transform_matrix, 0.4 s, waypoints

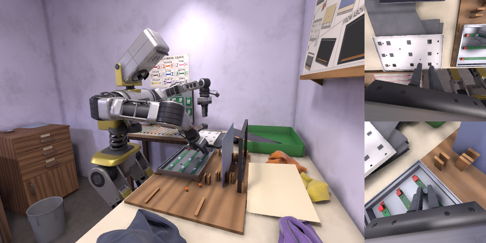R 398 116 37, 36 50 -79, 81 -59 0, 13. L 359 360 203, 0 0 -100, -36 -93 0, 18. Base. Camera 550 -805 401, -28 94 -20, 96 28 -4
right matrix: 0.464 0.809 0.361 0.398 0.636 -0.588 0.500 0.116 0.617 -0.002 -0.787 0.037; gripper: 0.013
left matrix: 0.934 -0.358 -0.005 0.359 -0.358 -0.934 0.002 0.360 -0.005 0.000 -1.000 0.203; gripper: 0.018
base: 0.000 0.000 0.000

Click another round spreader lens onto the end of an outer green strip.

right matrix: 0.468 0.807 0.359 0.398 0.637 -0.590 0.495 0.116 0.612 -0.003 -0.791 0.037; gripper: 0.028
left matrix: 0.912 -0.409 0.025 0.369 -0.407 -0.912 -0.052 0.350 0.044 0.037 -0.998 0.201; gripper: 0.023
base: 0.000 0.000 -0.001
